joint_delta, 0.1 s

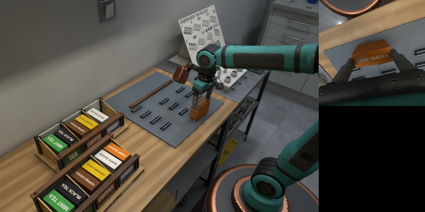R joints -4 -19 127 0 72 8, 444 26 88, 0 0 -100, 7 100 0, 91. Camera 20 881 780, 48 -62 -62, -77 -64 5

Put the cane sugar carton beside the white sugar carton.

R481507470501523519498
